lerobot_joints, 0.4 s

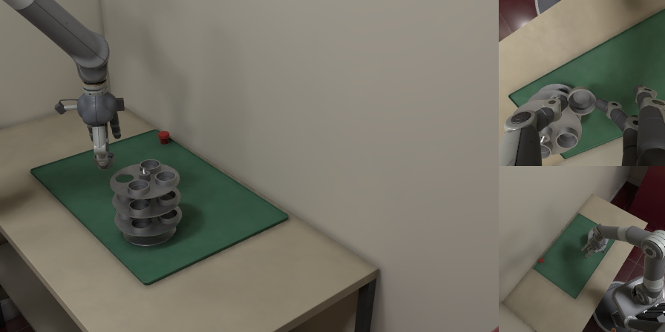R joints -1 20 13 120 -17 47 -85, 499 107 209, 0 3 -100, 1 100 3, 47, tips 0 -37 176, 30 99 175, 0 34 178, -30 104 173. Torso joints 841. Base. Camera 653 -1401 999, 13 86 -49, 99 -15 0
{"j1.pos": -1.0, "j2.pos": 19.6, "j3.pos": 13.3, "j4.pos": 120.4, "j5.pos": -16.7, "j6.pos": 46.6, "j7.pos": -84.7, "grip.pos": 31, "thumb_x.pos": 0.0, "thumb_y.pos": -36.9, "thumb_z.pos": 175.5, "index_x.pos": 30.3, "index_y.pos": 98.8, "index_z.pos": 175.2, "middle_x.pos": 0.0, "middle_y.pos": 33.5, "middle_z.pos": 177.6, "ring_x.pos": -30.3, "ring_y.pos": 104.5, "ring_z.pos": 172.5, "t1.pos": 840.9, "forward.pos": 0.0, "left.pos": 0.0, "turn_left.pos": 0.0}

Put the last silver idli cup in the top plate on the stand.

{"j1.pos": 4.1, "j2.pos": 21.3, "j3.pos": 10.5, "j4.pos": 113.5, "j5.pos": -17.4, "j6.pos": 52.8, "j7.pos": -89.4, "grip.pos": 21, "thumb_x.pos": 0.0, "thumb_y.pos": -21.9, "thumb_z.pos": 171.7, "index_x.pos": 30.3, "index_y.pos": 99.3, "index_z.pos": 174.9, "middle_x.pos": 0.0, "middle_y.pos": 11.7, "middle_z.pos": 171.6, "ring_x.pos": -30.3, "ring_y.pos": 108.2, "ring_z.pos": 169.9, "t1.pos": 840.9, "forward.pos": 0.0, "left.pos": 0.0, "turn_left.pos": 0.0}
